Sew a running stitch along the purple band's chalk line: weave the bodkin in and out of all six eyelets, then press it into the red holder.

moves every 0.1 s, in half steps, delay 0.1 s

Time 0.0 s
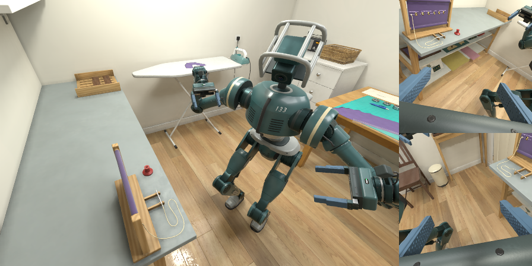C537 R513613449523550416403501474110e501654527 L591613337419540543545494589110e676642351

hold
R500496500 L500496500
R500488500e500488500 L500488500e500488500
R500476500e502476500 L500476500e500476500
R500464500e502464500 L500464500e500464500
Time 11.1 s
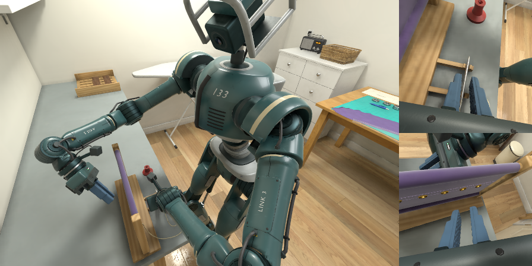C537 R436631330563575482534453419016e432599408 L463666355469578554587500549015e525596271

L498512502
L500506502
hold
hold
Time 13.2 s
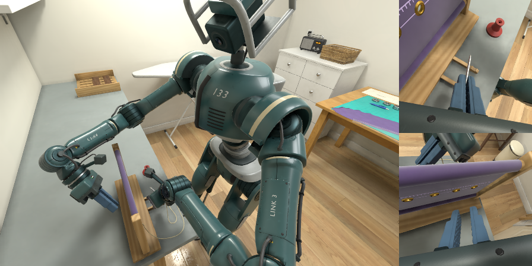C537 R440636326563575482534453419016e434601405 L463654350456580540565498576003e532596269

R512510488 L502476472500460494500
R510512488 L502476474498460494500
R510512488 L502478474498460494500
R512510486 L502480476500460494500
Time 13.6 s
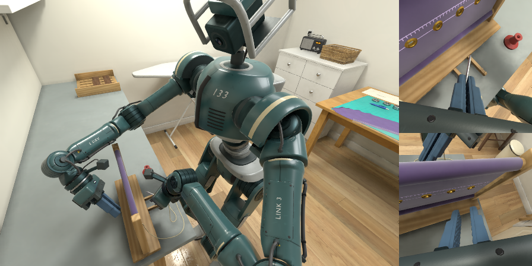C537 R442638323563575482534452419016e435601403 L464649344449582526540496592003e535597268

R512512488 L504484476500460494500
R510512488 L504486476498462494500e488504506
R510512488 L504486476498462492500
R510510488 L504486476500460494500
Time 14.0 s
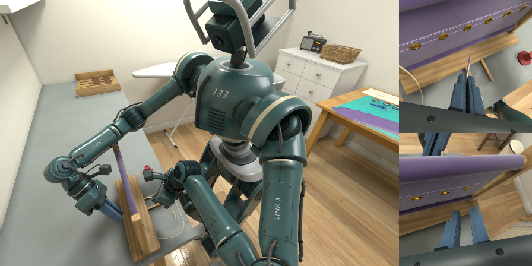C537 R445640320563575482534452419016e437602400 L464645338447584510511495599003e534599269

R510512488 L506488476500460494500
R510510488 L506486476498460494500
R510510490 L504486478498460494500
R508508492 L506486478498460494500
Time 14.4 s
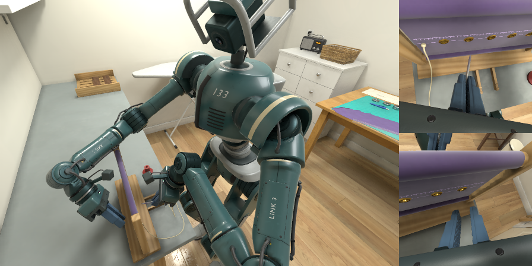C537 R447643318563575482534452419016e439602398 L465642333450586494482496598003e531601271

R506506494 L506486478498462494500
R504504496502500502500 L506488480500466494500
L504490482500472494500e480498506
R500500500500500500500 L502494488500482496500e482490502
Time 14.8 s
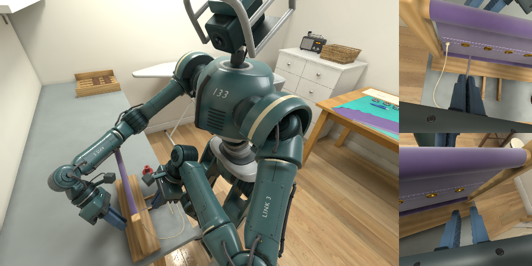C537 R448644317563576483534453418016e440602397 L467639329457588481456497590003e527603274

L502496494498490498500e486488498
hold
L500500500500498500500
hold
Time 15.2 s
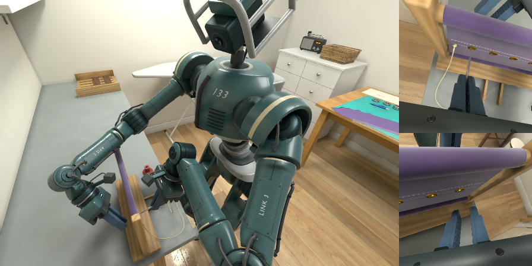C537 R448644317563576483534453419016e440602397 L467638328459588478450499586003e524601274

L500500500
hold
R504498502 L498500498
R508498504 L492502496
R512498508 L486502492
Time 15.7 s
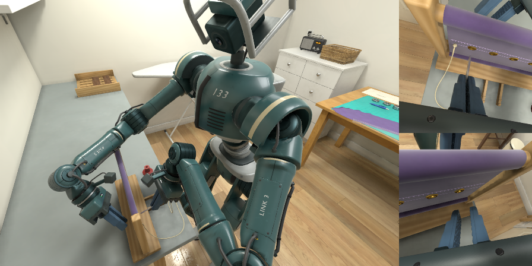C537 R449644317563576483534453419016e440602397 L467639328459588478449498586003e524601274

R516498510 L480504488
R516496510 L476504486
R516496508 L474506484500500502500
R510498506 L474506484
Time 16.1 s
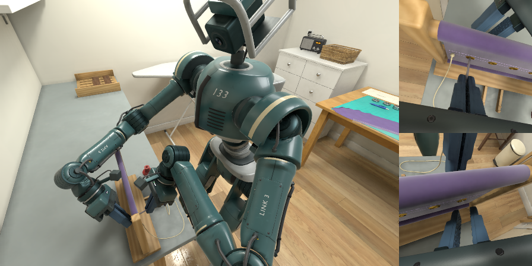C537 R452643319563576483534453419016e439604400 L462639325459589478449498586003e524601274

L476506484
L484504492
L492502496
hold
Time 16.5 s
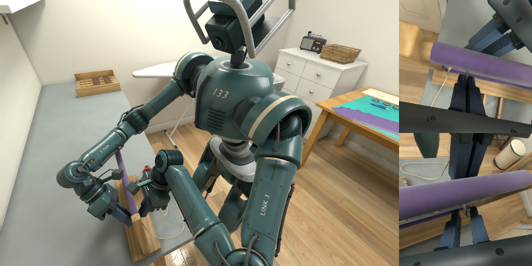C537 R453643319563576483534453419016e439605401 L458641323459588478449498586003e524600274

hold
R500498500500500500483
hold
R500500500
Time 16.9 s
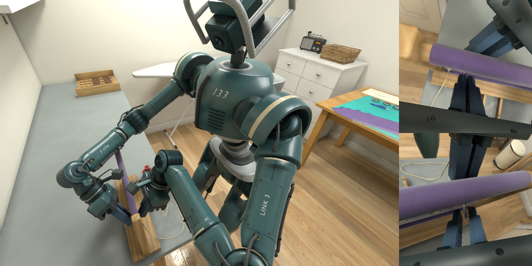C537 R453643319563576483534453419008e439605401 L458641323458588478449498586003e524600274

hold
hold
hold
L500500500500500500515
hold
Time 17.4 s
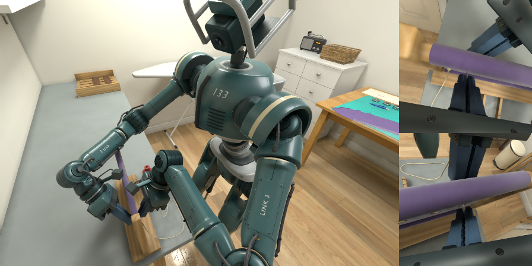C537 R453643319563576483534453419002e439605401 L458641323458588478450498586003e524600274

hold
hold
R496500498500500502500 L502496500
R488500494500504504500 L506488502
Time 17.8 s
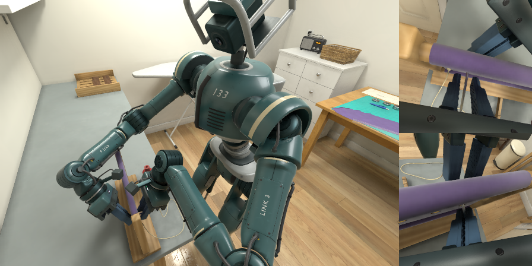C537 R453643319563576483534453419002e439605401 L458641323458588478450498586018e524600274

R474502490498510504500 L510476506500502500500
R456506485498516508500 L512462510500506500500
R438506483498520510500 L510450512502512500508
R428500485498524512500 L506444514504522502500
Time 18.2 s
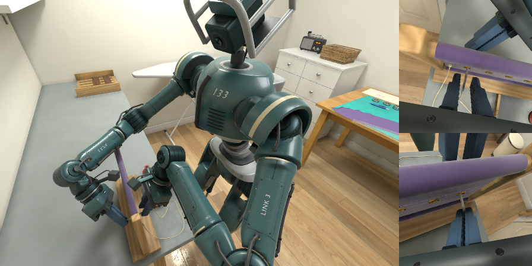C537 R447643317559578478530454417002e438604401 L460636324458588479451498587018e523599273

R428490495498528514500 L500440516506530502500
R438478507496532512500 L496442518506536502500e506460484
R454462517494534508500e477512554 L492442518506538502500
R470448529494536506500e479518566 L490442518508538504500
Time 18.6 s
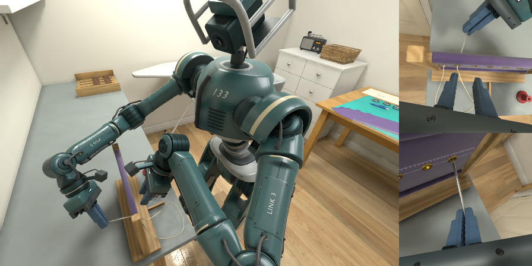C537 R433642316546582466517455413002e434601405 L460623327454588491470494595026e524592270

R481438536494538504500 L488442516508538504500
R485430538492540504500 L484440514508540504500
R487432538492538502500 L476442512506540502500
R487430540492538502500 L464440509506540502500
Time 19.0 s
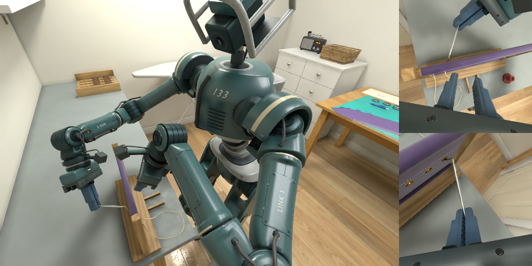C537 R428629323531582451495450413002e430604419 L457611331452587510498488599026e526586267

R485430540494538502500 L456440509508540504500
R485432540494538502500 L454440507508538504500
R487432540492540502500 L452440507508538504500
R485432540492540504500 L450440505506540502500
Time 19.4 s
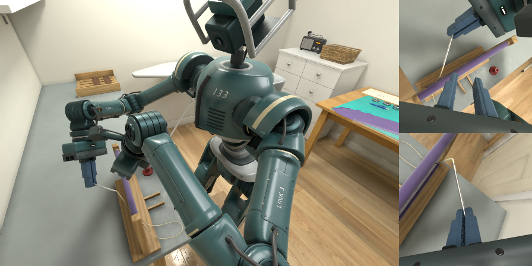C537 R425614331514579441472446421002e427602431 L449598333456585528527483595026e522581268

R485428542492540504500e493486530 L450438505506540504500
R485428542494538502500 L450438505506540504500
R485430544494538502500 L452440505508538504500
R483432544494538504500 L452440505508538504500
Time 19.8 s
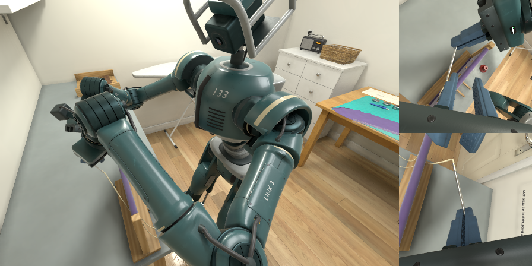C537 R422599340493576435452441435002e425599439 L439585334466583544554479582026e512577272

R483432542492538504500 L452442507506538504500
R485436540492536502500 L454448507506536504500
R489446534494530502500 L462466511504530502500
R492460526498522502500 L470488519504520502500
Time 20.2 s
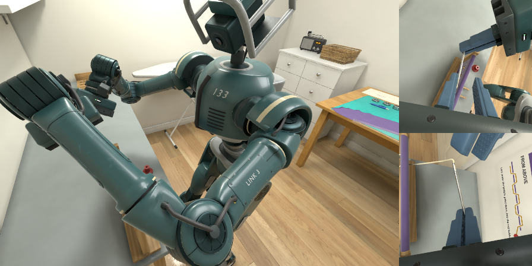C537 R418585349474572436439436454002e422593442 L429573335478580557574476562026e500570280

R494478514500514502500 L478510524502512502500
R498490506 L484526524
L490528522
R500500500 L496520516
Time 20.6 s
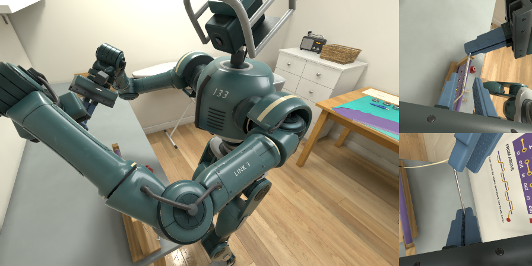C537 R417579353465571438435435462002e421589442 L424574340484578560581475553026e494569286

L498510508
hold
hold
hold
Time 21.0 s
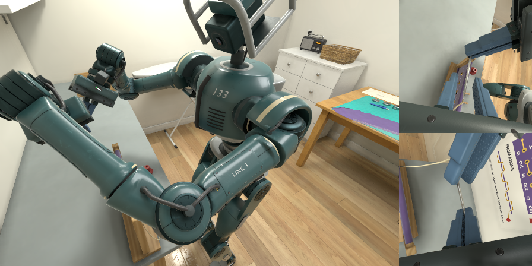C537 R417579353466571438435435462002e421589442 L423576342484578560581475554026e494571287

L500504504500500500489
L502508506
L502510508502500500500
L500508506
